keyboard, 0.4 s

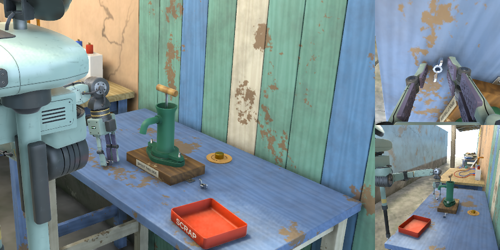R -239 705 1569, 16 98 -10, 53 0 85, 36. Base. Camera 727, 1 34 94, 100 -4 0

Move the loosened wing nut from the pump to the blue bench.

> r9 w1
